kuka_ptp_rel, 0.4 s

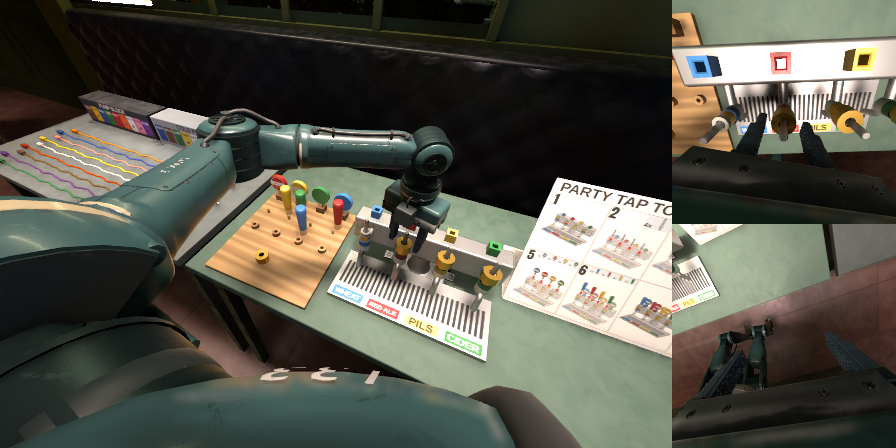R joints 9 111 12 121 -61 97 -146, 309 -368 384, 0 0 -100, 0 -100 0, 110. L joints 80 29 -87 88 81 -88 49, 499 117 161, 0 0 -100, -17 -99 0, 47. Torso joints 438. Base. Head 32 45. Camera 99 43 588, 60 37 -71, 52 -85 0

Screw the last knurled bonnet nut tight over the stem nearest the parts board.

R: PTP_REL {A1 -0.22, A2 0.43, A3 0.42, A4 -0.23, A5 0.42, A6 0.04, A7 -0.06}
L: PTP_REL {A1 4.47, A2 8.38, A3 1.94, A4 7.70, A5 4.44, A6 -4.08, A7 7.74}
SET_torso({t1 -2.3})
